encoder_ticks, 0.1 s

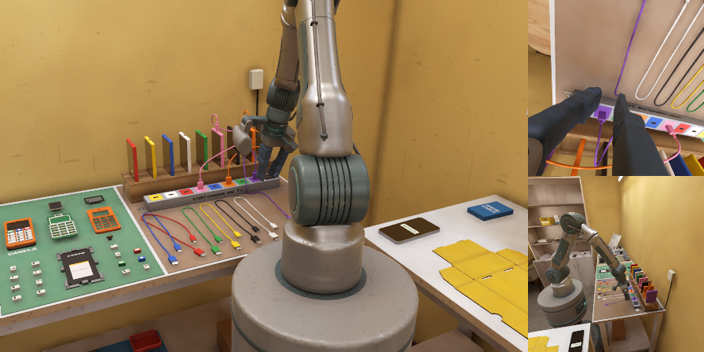R joints -1 28 118 23 27 -42, 542 54 69, 16 18 -97, -39 91 10, 24. Torso joints 171. Base. Camera -764 212 622, 91 -11 -39, -11 -99 3
2036,2361,3387,2312,2353,1575,24,171,0,0,2048

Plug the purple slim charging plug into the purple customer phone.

2044,2365,3370,2255,2430,1606,24,171,0,0,2048
